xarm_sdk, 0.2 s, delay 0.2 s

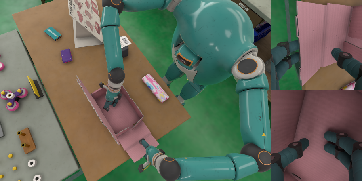R 576 -23 825, 31 14 -94, -85 -41 -34, 24, tips 0 -21 146, 12 20 147, -12 20 146. L 544 257 858, 3 -45 -89, 1 -89 45, 50, tips 0 34 146, 12 -33 147, -12 -33 147. Base. Camera 653 271 1678, -26 -32 -91, -84 54 5
right.set_servo_cartesian([576.3, -22.6, 824.9, -160.2, -0.5, -64.1])
right.set_gripper_position(164)
right.move_thumb(0.0, -21.2, 145.7)
right.move_index(11.5, 20.3, 146.5)
right.move_middle(-11.5, 20.0, 146.4)
left.set_servo_cartesian([543.5, 256.5, 857.6, 153.4, -1.6, 1.2])
left.set_gripper_position(336)
left.move_thumb(0.0, 33.8, 145.8)
left.move_index(11.5, -33.4, 146.7)
left.move_middle(-11.5, -32.9, 146.7)
base.move(0.0, 0.0, 0.0)

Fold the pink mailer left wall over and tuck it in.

right.set_servo_cartesian([575.4, -23.7, 808.6, -160.4, -0.5, -64.1])
right.set_gripper_position(265)
right.move_thumb(0.0, -21.2, 145.9)
right.move_index(11.5, 33.9, 150.4)
right.move_middle(-11.5, 36.1, 150.3)
left.set_servo_cartesian([543.1, 221.8, 901.0, 153.2, -4.5, 1.3])
left.set_gripper_position(334)
left.move_thumb(0.0, 34.0, 145.8)
left.move_index(11.5, -32.5, 146.9)
left.move_middle(-11.5, -32.1, 146.9)
base.move(0.0, -0.3, 0.0)
